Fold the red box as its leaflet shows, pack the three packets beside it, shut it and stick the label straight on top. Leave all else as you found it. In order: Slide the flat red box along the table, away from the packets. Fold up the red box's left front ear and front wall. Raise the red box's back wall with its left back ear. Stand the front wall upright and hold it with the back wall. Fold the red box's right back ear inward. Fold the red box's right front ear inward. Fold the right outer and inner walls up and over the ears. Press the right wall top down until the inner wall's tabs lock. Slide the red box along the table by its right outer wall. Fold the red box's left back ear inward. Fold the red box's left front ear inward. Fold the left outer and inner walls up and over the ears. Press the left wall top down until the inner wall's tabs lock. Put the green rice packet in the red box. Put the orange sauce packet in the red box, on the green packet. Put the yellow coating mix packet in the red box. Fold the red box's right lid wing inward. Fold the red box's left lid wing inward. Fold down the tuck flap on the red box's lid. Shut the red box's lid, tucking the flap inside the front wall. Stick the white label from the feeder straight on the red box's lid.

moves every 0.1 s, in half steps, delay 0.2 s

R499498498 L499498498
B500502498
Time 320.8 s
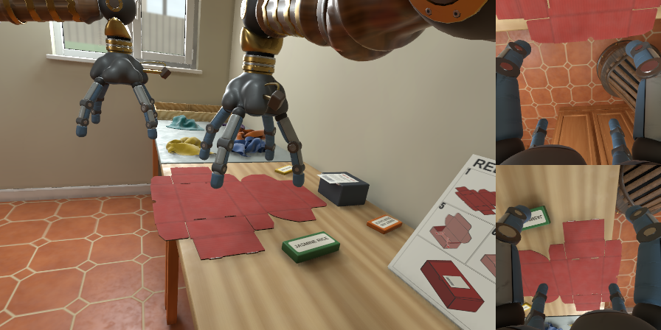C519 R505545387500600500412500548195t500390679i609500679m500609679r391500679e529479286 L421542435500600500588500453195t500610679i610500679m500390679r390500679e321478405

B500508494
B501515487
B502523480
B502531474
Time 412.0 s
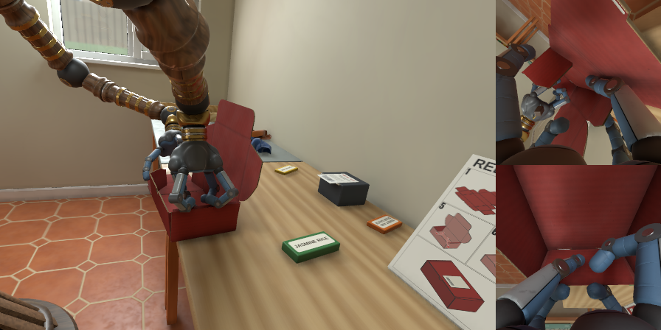C519 R480584398517593467592474472008t500504677i534500632m501532629r466500630e467475326 L455583462533550420483587547046t500532686i602500679m500466632r417500679e332518533

R500506494t500509494m501503506r499499504
Rm500503506
hold
Rt500504497r500498501
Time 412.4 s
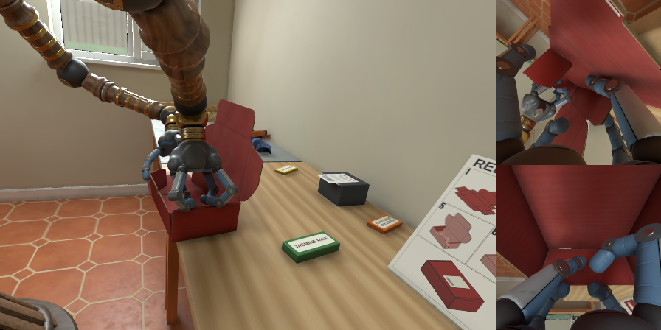C519 R480584398517592464592472473006t500508674i534500632m501534633r465501634e467475328 L454583462533549419483587546046t500532686i602500679m500466632r417500679e332518532

Rt500503498r500498500
R501510492t500502499m500502503
R501514492t500501499
R501520490t500499500r500499499
R501524490t500498501m500502503
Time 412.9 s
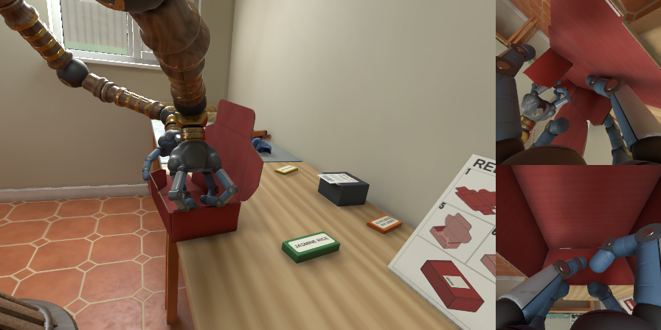C519 R480584398518592464592472474006t500508674i534500632m500534633r465500633e467475329 L454583462533549419483587546046t500532686i602500679m500466632r417500679e333518532

R502526488t500497502
R502530488r502499501
R500532487t500496503
Rt500495503r503499502
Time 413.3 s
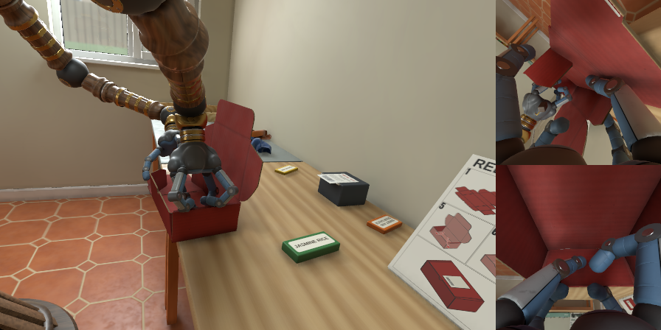C519 R480585398519591463592471474009t500506675i534500632m500534630r464500631e467476330 L454583462533549419483587546046t500532686i602500679m500466632r417500679e333518532

Rt500494504
Rt500495503m500501506r504499502
Rt500496502m500501507r504499503
Rt500499500r505499503
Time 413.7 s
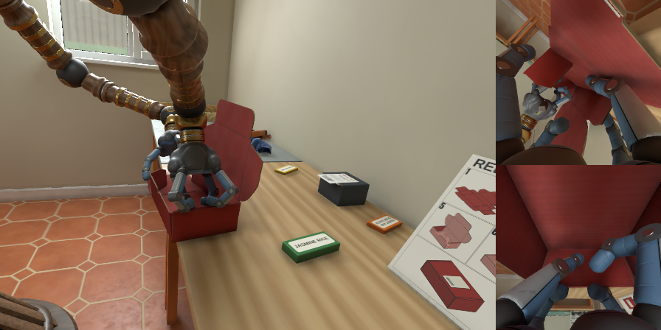C519 R480585398519591462592470474015t500499679i534500632m500535630r464500630e467476330 L454583462533549419483587546046t500532686i602500679m500466632r417500679e333518532

R500524489t500501499 L500498500
R500510489m500501508r505499503e499500485 L500486506
R501498490514500509500r505499503 L495474520
R503488491530500517500m500501506 L486466540
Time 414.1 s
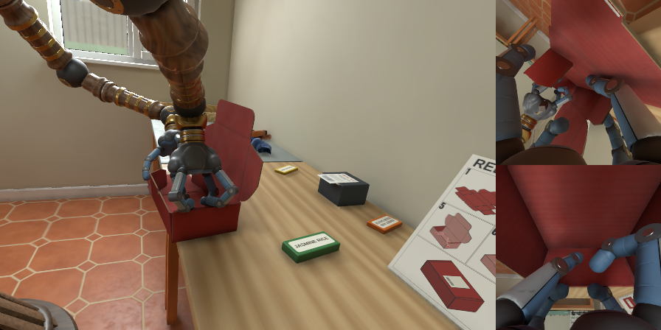C519 R480585397519591462592470474016t500499679i534500632m500534632r466500632e467475330 L454582462533550419483587547050t500535687i602500679m500466632r417500679e333518533

R505482491548500526500 L476456555508504496500e477464530
R505480491559498531500m501501504r499500500 L467440565525510490500e475432553
R507482492563498533500m500500499r497501498 L462432567541516485500e475408565
R506488494566498534500m500500496 L458428564553522481500e479390567
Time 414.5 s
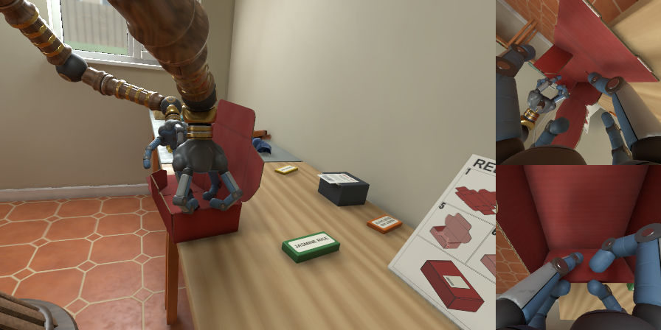C519 R481581397500600496595499470016t500499679i534500632m500535639r469499634e463476307 L449571476532558425490581558052t500538688i602500679m500466632r417500679e326509541

R508498496565498533500 L464436553552522480500e484394556
R507514498555500526500m500499495 L482464528529512489500e496440528
R503530499533502516500r499500500 L495492507510504497500
R501530498495502496500
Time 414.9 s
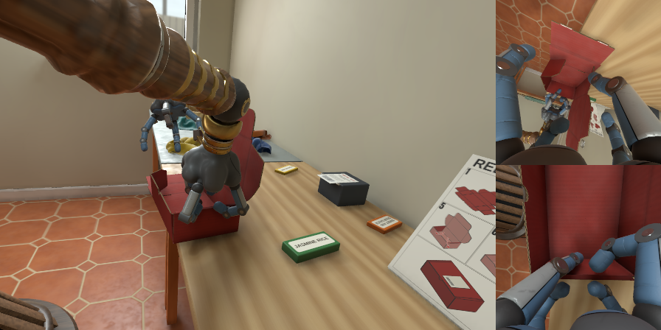C519 R482582398479591536593530477015t500499679i534500632m500535633r466500632e449489285 L443561486532575442505560580052t500538688i602500679m500466632r417500679e321488552

R499526497465500479500
R498520499451500472500e563444575
R499516497454500475500e557452584
R501506498474500484500e532474554
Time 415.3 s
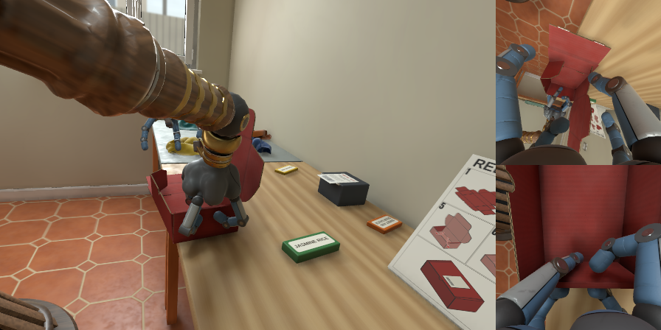C519 R482588397492599511595511472015t500499679i534500632m500534632r466500632e455485293 L443561486531575441506560580052t500538688i602500679m500466632r417500679e321488552

hold
Rt500502499
hold
Rt500503499m501500500
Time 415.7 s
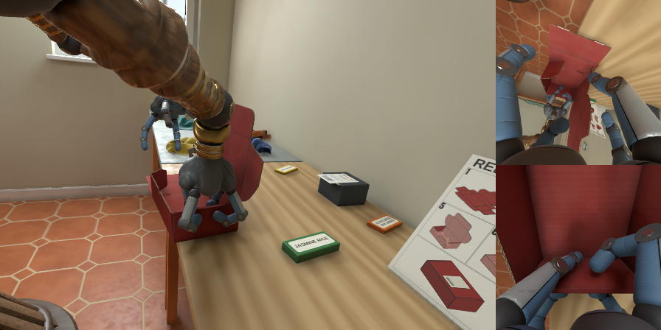C519 R483589397497600505596504471017t500498680i534500632m500534632r465500632e459482299 L443561486531575441506560580052t500538688i602500679m500466632r417500679e321488552

R498502499
Rt500504498 L497498501
Rt500503498
hold
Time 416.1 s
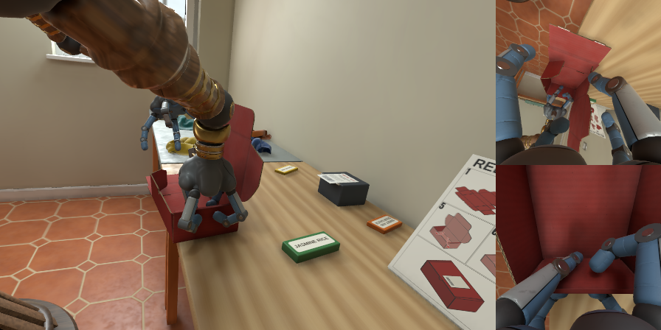C519 R483589397497600505596505471016t500499680i534500632m500535632r465500632e459482299 L443561486531575441506560580052t500538688i602500679m500466632r417500679e321488552

Rt500504498r501499500
hold
Lt500494500i491500500r509500498
Rt500504497 Lt500465492i451500485r541500473
Lt500465491i435500458r547500453
Rt500505497 Lt500473492r535500457
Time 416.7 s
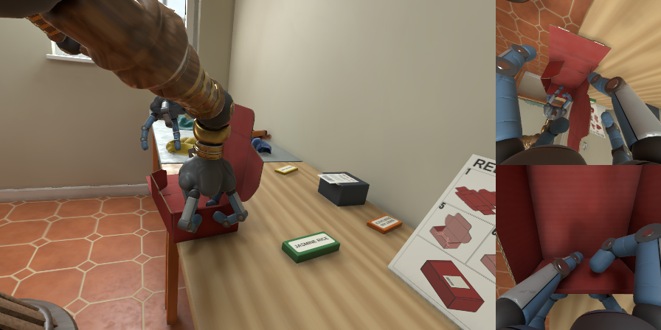C519 R483589397497600505596505471016t500499679i534500632m500535632r465500632e459482299 L443561486531575441506560580044t500529688i588500678m500466632r431500675e321488552

Rm502499501r502499500 Lt500489496
Lt500496498i495500491
Lt500498499i498500494
Rt500506497r502498500 Li498500494
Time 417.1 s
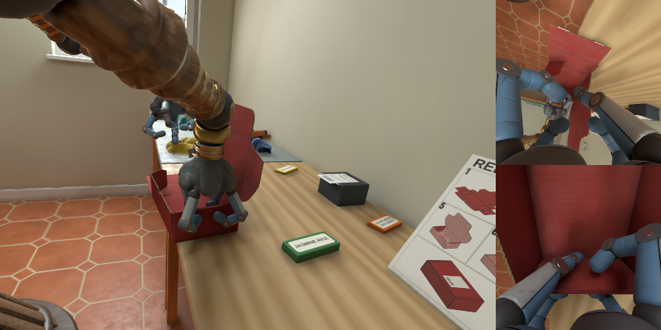C519 R483589397497600505596505471016t500499679i534500632m500535632r465500632e459482299 L443561486531575441506560580015t500500679i536500637m500466632r465500632e321488552

Li499500495
hold
R486502510498504499500r501498499
R468502525498508499500
R455502537498510499500t500507496
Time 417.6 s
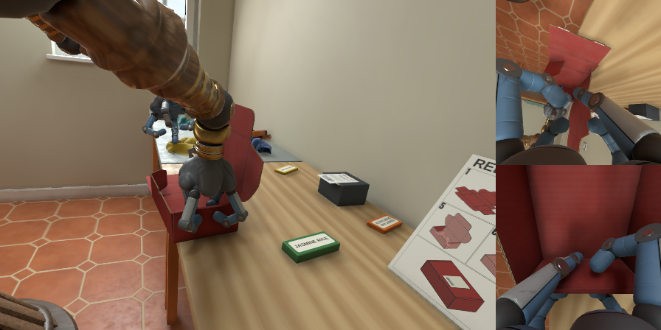C519 R483589397497600505596505471016t500499679i534500632m500535632r466500632e459482299 L443561486531575441506560580015t500500679i534500632m500466632r465500632e321488552

R454502539498512499500e507512534
R455502537498512499500
R455502537499512497500m501499500
R467502527499508497500t500507496
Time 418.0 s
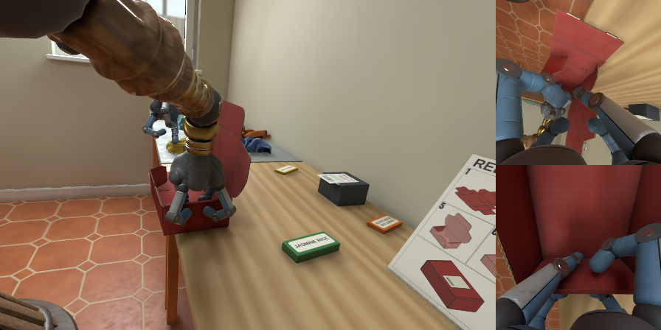C519 R473589405497600505592505462016t500499679i534500632m500535632r465500632e459485304 L443561486531575441506560580015t500500679i534500632m500466632r465500632e321488552

Rm502498499
R496500501514500507500t500507495
R496498501539500516500e456536425
R498494499549500517500r501498500
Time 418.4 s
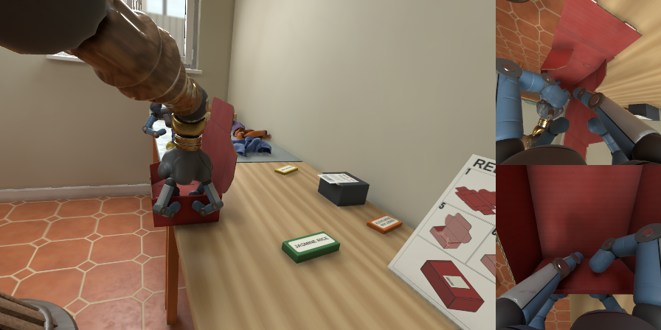C519 R469589409497600507591506459016t500500679i534500632m500535632r466500632e458488303 L443561487531575441506560580015t500500679i534500632m500466632r465500632e321488552

R500490500545500516500t500504497m500499500r501499500 L498498495
R499500504534502512500t500501500m499500500r500501501
R497514508523502508500t500496503m498501500e469534480
R495518507511500504500t500494504r499502500
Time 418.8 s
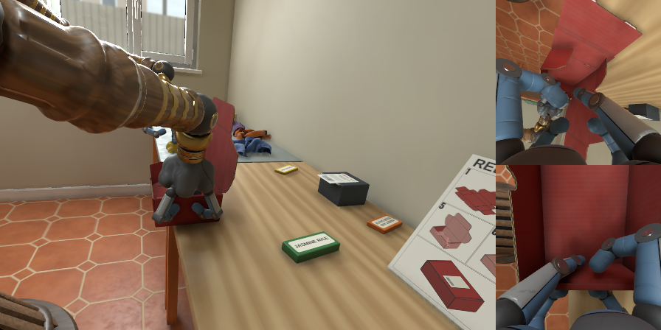C519 R468588411485591538589530464007t500506674i534500632m502533632r467498631e445498288 L443561486531575441506560580015t500500679i534500632m500466632r465500632e321488552

R497516501504500499500r499501500
R498514499
Rt500495503
hold
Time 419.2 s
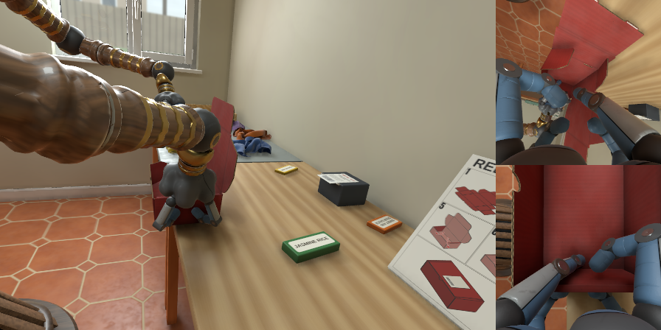C519 R468590412483587546588534467010t500504676i534500632m500534632r466500632e443501286 L443561486531575441506560580015t500500679i534500632m500466632r465500632e321488552

Rt500494504
Rt500493504
L521506512511510487500
L553518531528526469500
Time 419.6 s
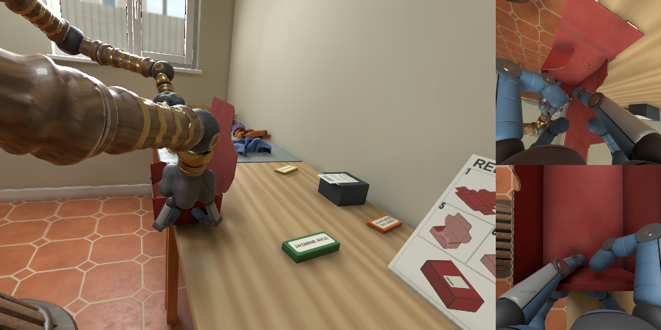C519 R468590412483587546588535467011t500503677i534500632m500534632r466500632e443501286 L443561486531575441506560580015t500500679i534500632m500466632r465500632e321489552

Rt500492504 L573526541537534462500e550500496
Rt500491505 L579530541539534463500e555500494
Rt500491505 L577532529529522472500e557510488
Rt500491505 L572532513514508486500e561516483
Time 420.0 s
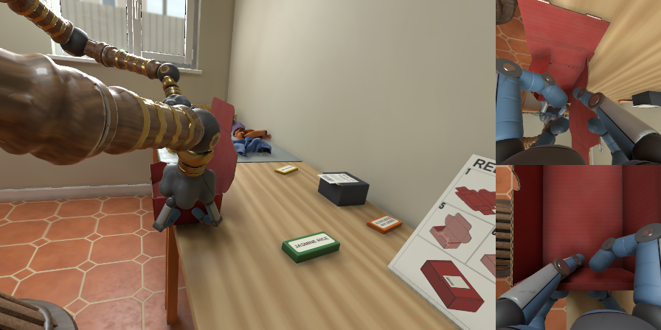C519 R468590412483587545588534467012t500503677i534500632m500534632r466500632e443501286 L455566493537578450534539586015t500500679i534500632m500466632r466500632e331489551

L556530497e555518481
L538528482e542516483
L521526471e529516485
L509524467e522514486
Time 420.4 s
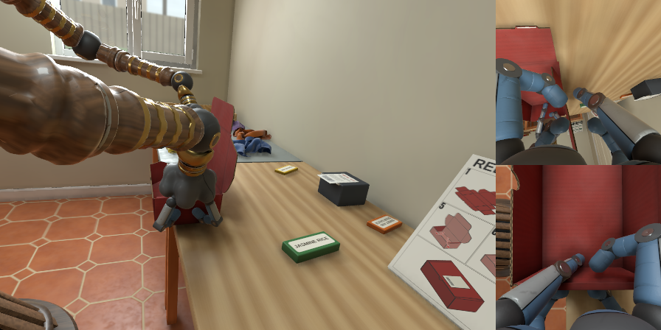C519 R468590412483588545588534466011t500503678i534500632m500534632r466500632e443501286 L469573496541579454543528586015t500500679i534500632m500466632r466500632e342493547

Rt500490505 L504520470e517512489
Rt500489505 L502516475500498500500e512510491
L493508483497494503500
Rt500488505 L485502488493488508500
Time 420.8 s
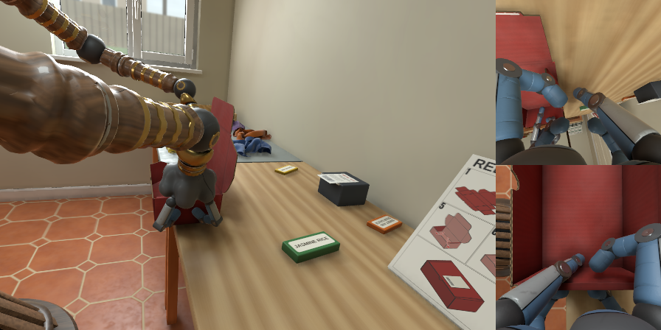C519 R468590412484588545588534466011t500503678i534500632m500534632r466500632e443500286 L472579488541579455542528586015t500500679i534500632m500466632r466500632e345496545

Rt500487505 L473498493487476512500
L463496491482466515500
Rt500490505 L457494483477456517500
Rt500491505 L454494473474448520500e448520498
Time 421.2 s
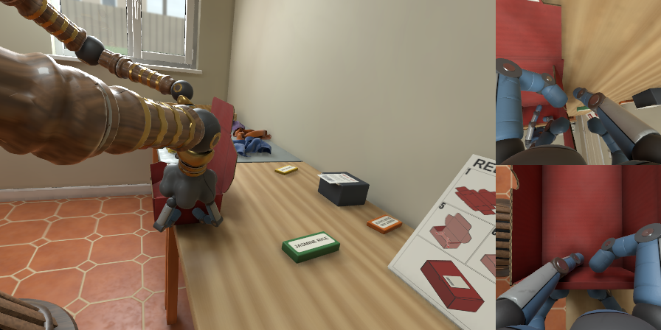C519 R469590412483587545588534467014t500500677i534500632m500534632r466500632e443501286 L467579486542578455524539589015t500500679i534500632m500466632r466500632e339497545

Rt500490505 L460494464472444520500
Rt500489506 L469494455468444518500
L480496448466444518500t500498499
Rt500490506 L491496446467442514500
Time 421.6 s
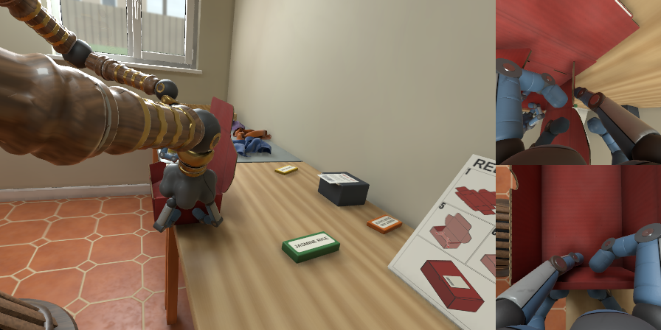C519 R468590412483587545588534467014t500500677i534500632m500534632r466500632e443501286 L459578480549576457486555582016t500502680i534500632m500466632r466500632e326505543

Rt500489506 L503498448473448499500e454582437
Rt500490506 L511502451483456481500t500497499e451576434
L513504456492462474500t500497499e451580417
L517502464508470477500e461590393
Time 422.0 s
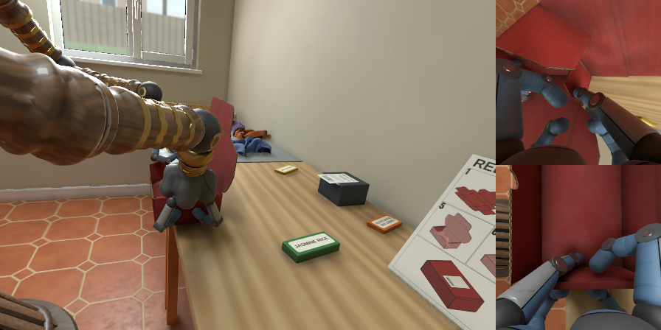C519 R469590412483587546588534467014t500500678i534500632m500534632r466500632e443501286 L459577470563569463455570555016t500501679i534500632m500466632r466500632e315522530

Rt500487506 L519502471522476480500t500499499e475590379
L520504473528476482500e485582376
L521504478531472490500e502576369
L523502483535468497500t500499499e522568366
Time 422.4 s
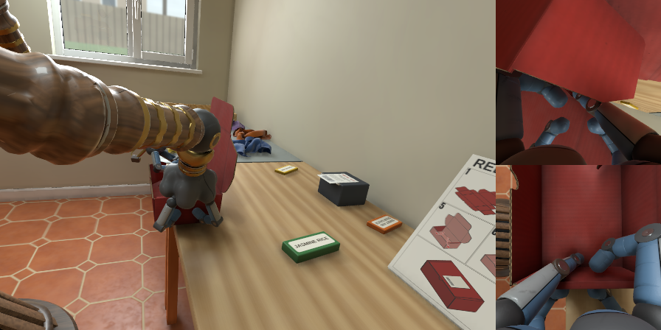C519 R469590412483587546588534466014t500501678i534500632m500534632r466500632e443501286 L463577463580558484456574551014t500499679i534500632m500466632r466500632e308540506

L522500486534466501500e539550384
L513500492523476502500e531526430
Rt500488506 L501500498
L478478503495512507500
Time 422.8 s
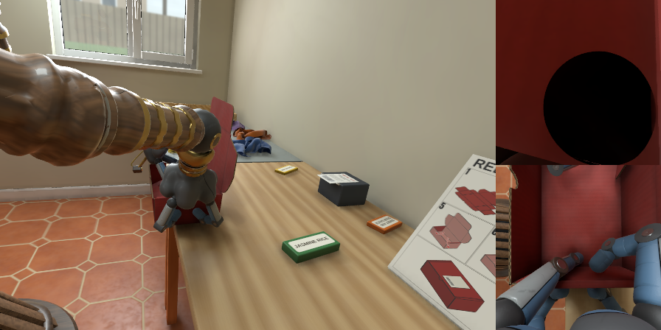C519 R469590411483587546588534467015t500499679i534500632m500534632r466500632e443501286 L468577460581556514447563556014t500499678i534500632m500466632r466500632e314551484

L454450503485530512500t500501501
L440448508486540516500
L433464515488542521500e483434626
Rt500488506 L427478521491542526500e480438603
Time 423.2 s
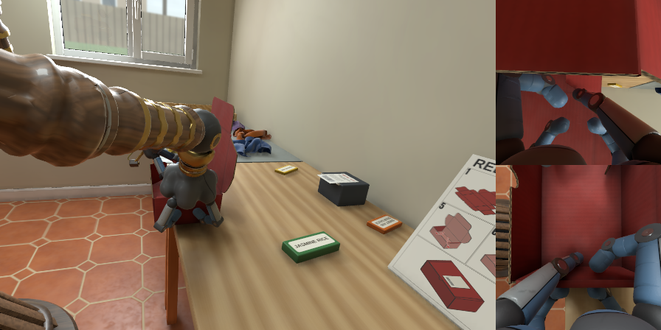C519 R469590412483587546588534466014t500500679i534500632m500534632r466500632e443501286 L462571460579561503450563560014t500499678i534500632m500466632r466500632e310544500

L422484523492544529500e481432595
L414488527494546530500e486424595
Rt500486506 L403494527495550532500e491412599
L405502524498548531500e496412590
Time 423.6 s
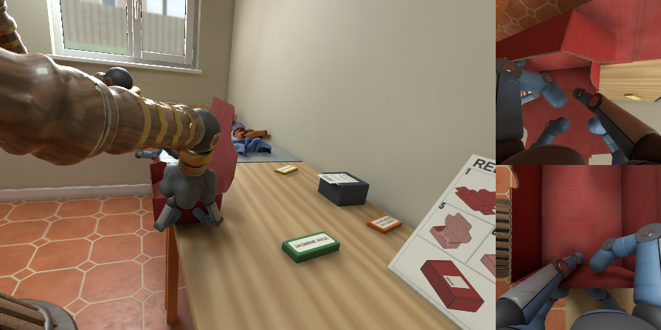C519 R469590412484588545588534466014t500500679i534500632m500534632r466500632e443501286 L445566464562574476458557570014t500500679i534500632m500466632r466500632e305529521

L418514516502540524500e498428565
Rt500487506 L438522508505530517500
Rt500488506 L456524504504522512500
L476524502502516507500
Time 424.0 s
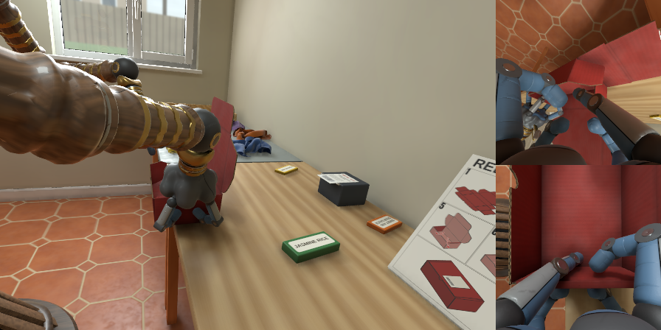C519 R469590412483588545588534466015t500499679i534500632m500534632r466500632e443500286 L426569468538584462472550582014t500500679i534500632m500466632r466500632e303514535

L495524502501508504500
Rt500486506 L510524501501504503500
Rt500485506 L521524501
Rt500486506 L527520503
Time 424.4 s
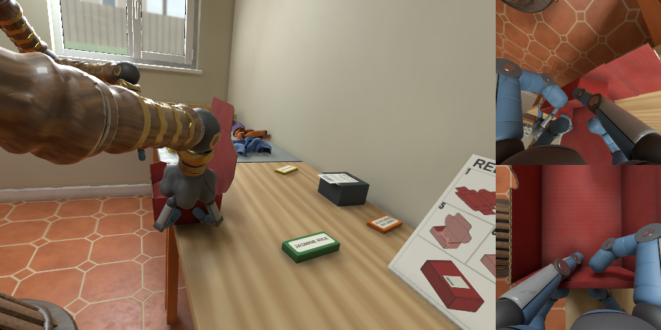C519 R469590412484588545588534466015t500500679i534500632m500534632r466500632e443501286 L422574468530586460477548585014t500500679i534500632m500466632r466500632e305513537

Rt500488506 L530510504
Rt500489505 L535502502
Rt500489505 L542498502
Rt500487505 L544496494
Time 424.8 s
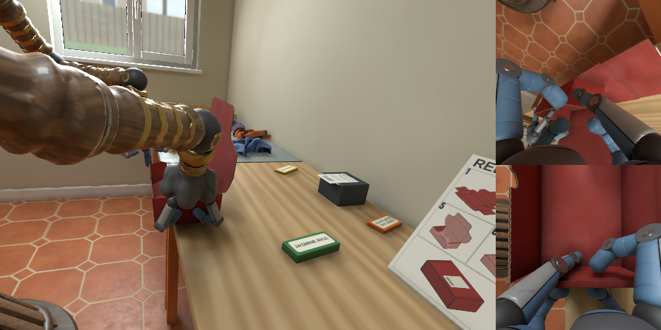C519 R469590412483587546588534466015t500499680i534500632m500534632r466500632e443501286 L428578469529587460478547585014t500500679i534500632m500466632r466500632e312514536

Rt500489505 L542496483
Rt500490505 L537498473
L528498463t500501500
Rt500491505 L517498457
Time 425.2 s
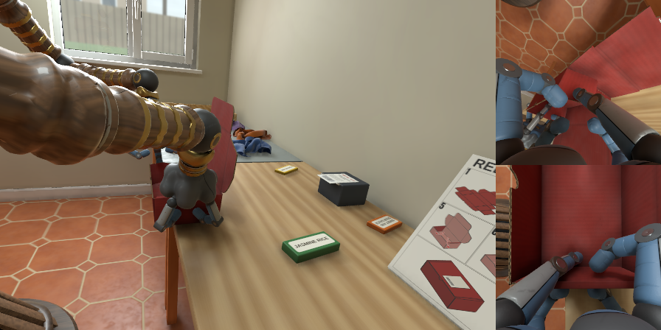C519 R469590412483587546588534467016t500498679i534500632m500534632r466500632e443501286 L438577467529587460478547585014t500500679i534500632m500466632r466500632e323516535

L510498453
Rt500491504 L499500449
L483502445t500499500
Rt500488505 L479502457
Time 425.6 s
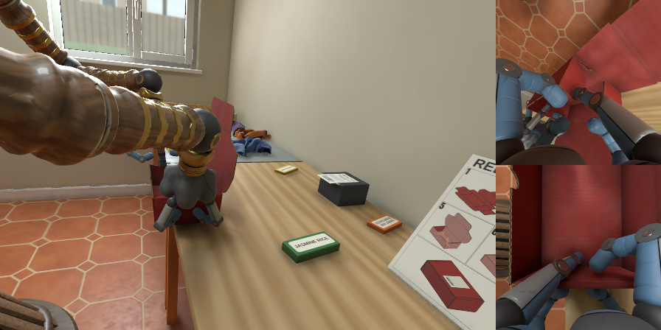C519 R469590412483587546588534466014t500500679i534500632m500534632r466500632e443501286 L442577457529587460478547585016t500501679i534500632m500466632r466500632e328519532

Rt500490505 L488502479t500498499
L501482503
Rt500491504 L515446524
L519436530
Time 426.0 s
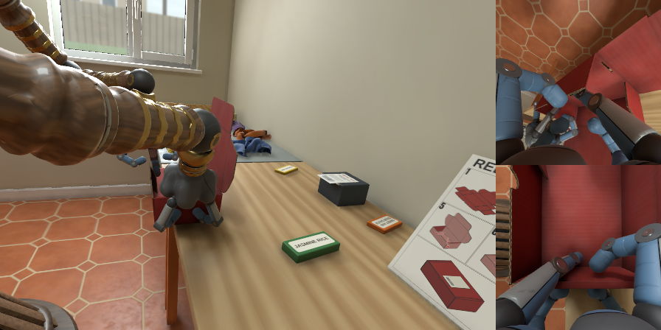C519 R469590412483587546588534467015t500499679i534500632m500534632r466500632e443501286 L439576450530587460478547585015t500500679i534500632m500466632r466500632e328520531

L511464517
Rt500491504
Rt500492504
hold
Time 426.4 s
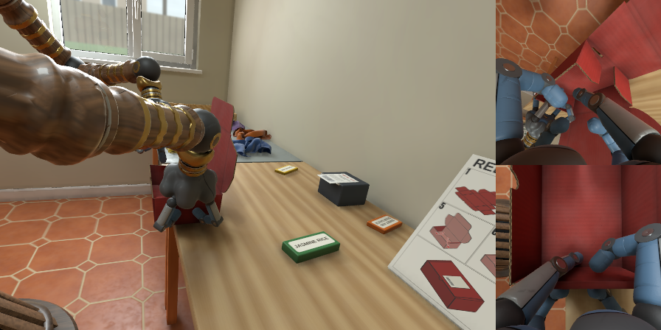C519 R469590412483587546588534467016t500499679i534500632m500534632r466500632e443501286 L442568454529587460478547585014t500500678i534500632m500466632r466500632e331516534

Rt500493504
hold
Rt500494504
hold
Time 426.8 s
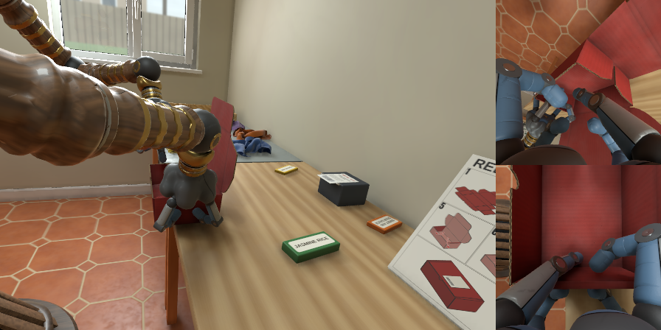C519 R469590412483587546588535467015t500499679i534500632m500534632r466500632e443501286 L442568454530587460478547585014t500500678i534500632m500466632r466500632e331516534

L492500510498500499500e491492507
Rt500491504 L471502547491498497500e448466534
Rt500492504 L449504584485496495500e399462539
Rt500492504 L437510605483494494500e375476517
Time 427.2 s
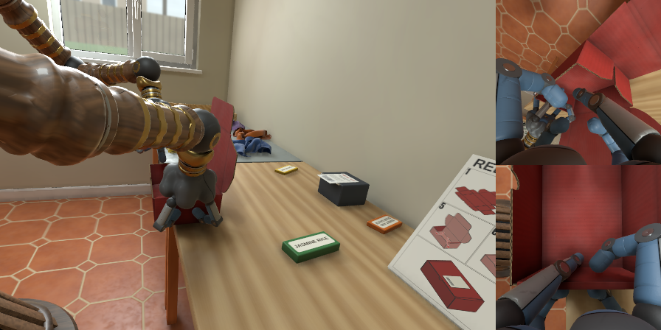C519 R468590412483587546588534466013t500501679i534500632m500534632r466500632e443501286 L441568456530586459478549585014t500499678i534500632m500466632r466500632e326513537

Rt500492504 L437518607481494493500
Rt500494503 L438530603483496494500
Rt500495502 L442544598486498497500
L446552593488498498500
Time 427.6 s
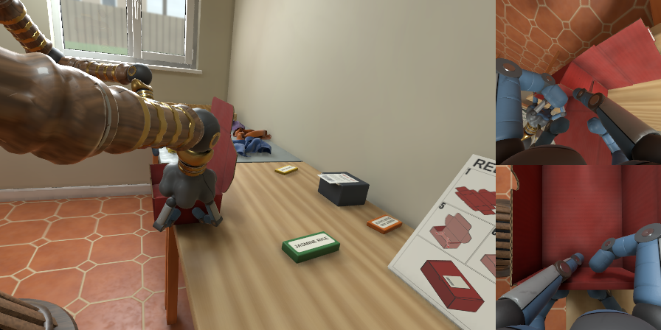C519 R468590412484588545588534466013t500501679i534500632m500534632r466500632e443501286 L428571479536578449477560577014t500499678i534500632m500466632r466500632e298510538

Rt500494503 L450556586490498499500
Rt500491504 L468562565492498499500
L491570543
Rt500490504 L503564527500500500500
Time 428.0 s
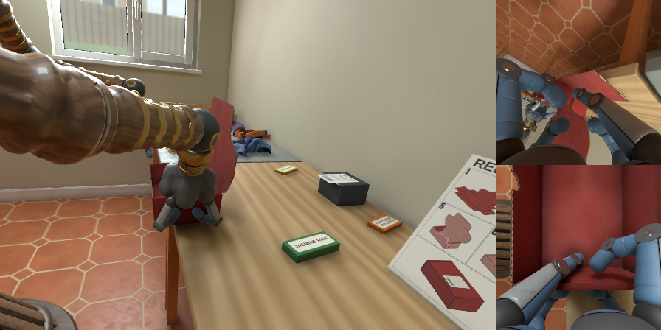C519 R468590412483587546588534467013t500501678i534500632m500534632r466500632e443501286 L416582498539572443477568570014t500499678i534500632m500466632r466500632e287512532

L508552513
L508538503
Rt500493504 L509528493e521508501
L512516485
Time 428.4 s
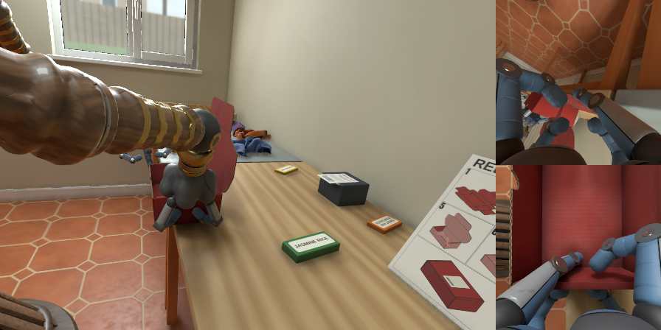C519 R468590412483587546588535467015t500499678i534500632m500534632r466500632e443501286 L417597504539571442478569569014t500499678i534500632m500466632r466500632e291517529

L514506477
L513502475
L511498476
L507488479499498502500
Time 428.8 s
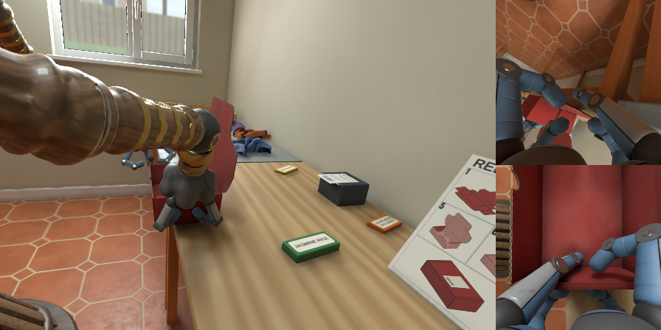C519 R468590412483587546588535467015t500500679i534500632m500534632r466500632e443501286 L420599500539572442477568569014t500499678i534500632m500466632r466500632e293518529

L507476486498496506500
L505460491495492509500
Rt500493504 L505448491491486514500
L509436486484472526500e510474525
